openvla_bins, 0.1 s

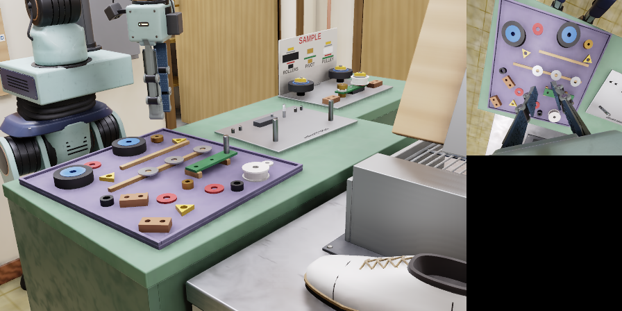R -136 -96 1010, 4 93 36, 17 -36 92, 36. Base. Camera 417, -4 -93 -36

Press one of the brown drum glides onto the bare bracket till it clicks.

123 141 115 127 122 125 67 128 128 128
